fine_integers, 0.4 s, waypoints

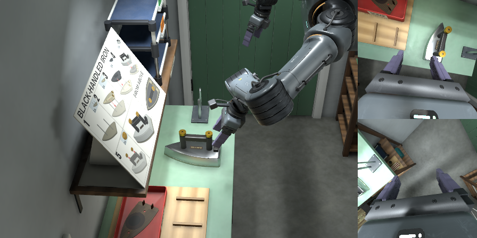R 245 -370 1021, 27 0 -96, -47 -87 -13, 94. L 374 243 1018, 47 -1 -88, 1 -100 1, 70. Base. Camera 325 1468 2178, 11 -74 -66, -99 -9 -6
24504,-36977,102132,-29496,7660,-4119,9400,37369,24315,101844,30365,172,7572,6998,0,0,0

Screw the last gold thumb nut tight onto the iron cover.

done
